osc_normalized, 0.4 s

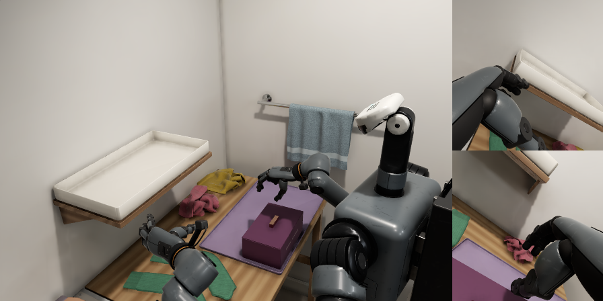R 498 -119 229, 37 9 -92, 90 20 39, 52, tips 17 12 124, 27 81 125, 6 81 125, -13 40 67. L 457 359 381, 57 -77 -28, -81 -57 -10, 96, tips 17 13 122, 29 -106 123, 6 -107 125, -18 -107 121. Base. Camera -204 837 974, 62 -65 -43, -74 -67 -4

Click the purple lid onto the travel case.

done
